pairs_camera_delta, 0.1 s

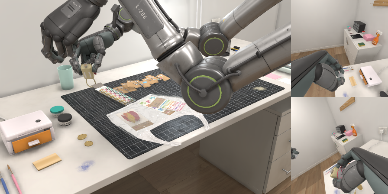R -191 -92 947, -1 87 -49, -99 5 10, 28, tips 18 29 148, 28 74 149, 8 76 149, -12 51 67, -26 50 61. L -210 -110 741, -21 61 77, 72 -44 54, 8, tips 18 -43 147, 28 -68 149, 8 -68 149, -12 -51 67, -26 -49 61. Camera 611, -2 -90 -44

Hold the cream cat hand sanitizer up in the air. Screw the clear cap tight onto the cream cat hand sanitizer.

R: position x=-28 y=+8 z=-63 rotation rx=-5.5 ry=-6.3 rz=+6.4 grip=-15 thumb thumb_x=+0 thumb_y=+21 thumb_z=-5 index index_x=-2 index_y=-8 index_z=-3 middle middle_x=-1 middle_y=-12 middle_z=-5 ring ring_x=+0 ring_y=+0 ring_z=+0 little little_x=+1 little_y=-1 little_z=+1 | L: position x=-4 y=-6 z=-9 rotation rx=+2.8 ry=-7.4 rz=-2.1 grip=-8 thumb thumb_x=+3 thumb_y=-19 thumb_z=-7 index index_x=-2 index_y=+11 index_z=-4 middle middle_x=+0 middle_y=+9 middle_z=-4 ring ring_x=+0 ring_y=+0 ring_z=+0 little little_x=+0 little_y=+0 little_z=+0
